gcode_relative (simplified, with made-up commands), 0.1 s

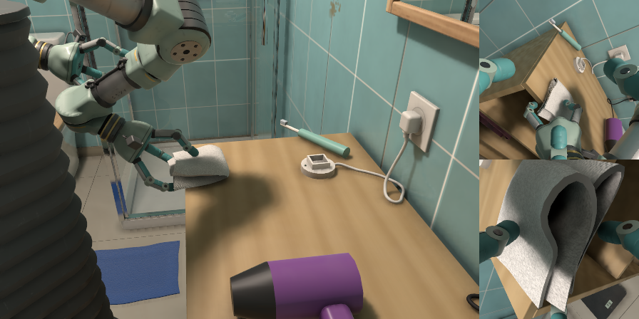R 376 -203 843, 48 -65 -59, -35 47 -81, 79, tips 0 -48 147, 41 24 146, -41 24 146. L 398 -9 1005, 64 -70 -33, 22 -24 95, 89, tips 0 53 147, 46 -26 147, -45 -27 147. Camera -109 -752 1288, 67 53 -51, 61 -79 -2

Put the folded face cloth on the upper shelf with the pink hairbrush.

T1 G91 G1 X-1.1 Y-1.2 Z-0.1 A0.0 B0.0 C0.0 S79.9
T2 G91 G1 X0.0 Y0.0 Z0.0 A0.0 B0.0 C0.0 S89.7
